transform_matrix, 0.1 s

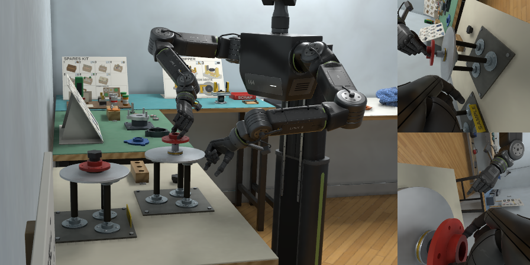R 511 -1 234, 56 -10 -82, 18 98 0, 24, tips 12 14 104, 13 63 105, 5 38 53, -9 35 47, -18 35 43. L 559 252 181, 57 -10 -82, 18 98 0, 36, tips 12 -6 104, 13 -72 105, 5 -37 62, -8 -34 56, -18 -33 50. Base. Camera 1575 1510 649, -59 -78 -21, -80 60 2
right matrix: -0.810 0.175 0.559 0.511 0.146 0.985 -0.097 -0.001 -0.568 0.003 -0.823 0.234; gripper: 0.024; thumb: 0.012 0.014 0.104; index: 0.013 0.063 0.105; middle: 0.005 0.038 0.053; ring: -0.009 0.035 0.047; little: -0.018 0.035 0.043
left matrix: -0.805 0.178 0.566 0.559 0.145 0.984 -0.104 0.252 -0.576 -0.001 -0.818 0.181; gripper: 0.036; thumb: 0.012 -0.006 0.104; index: 0.013 -0.072 0.105; middle: 0.005 -0.037 0.062; ring: -0.008 -0.034 0.056; little: -0.018 -0.033 0.050
base: 0.000 0.000 0.000

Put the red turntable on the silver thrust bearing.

right matrix: -0.810 0.175 0.559 0.512 0.145 0.985 -0.098 -0.002 -0.568 0.002 -0.823 0.229; gripper: 0.009; thumb: 0.014 0.037 0.099; index: 0.016 0.040 0.099; middle: 0.005 0.037 0.053
left matrix: -0.805 0.178 0.567 0.559 0.145 0.984 -0.103 0.252 -0.576 -0.001 -0.818 0.182; gripper: 0.035; ring: -0.008 -0.033 0.055
